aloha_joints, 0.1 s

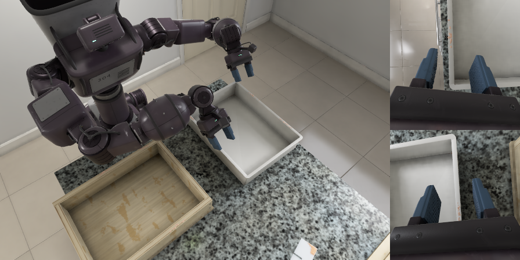R joints 113 24 -63 83 -133 90 77, 754 140 152, 65 7 -75, 5 -100 -5, 51. L joints 11 70 39 134 -110 79 22, 558 429 136, 71 -11 -70, -18 -98 -3, 51. Torso joints 135. Camera 1103 -248 915, -47 36 -81, 61 79 0
[0.183, 1.221, 0.679, 2.331, -1.928, 1.373, 0.383, 0.54, 1.972, 0.418, -1.099, 1.443, -2.314, 1.564, 1.342, 0.54, 0.135]

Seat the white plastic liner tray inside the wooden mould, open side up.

[0.215, 1.274, 0.610, 2.317, -1.960, 1.419, 0.531, 0.54, 1.977, 0.356, -1.137, 1.317, -2.338, 1.555, 1.333, 0.54, 0.135]
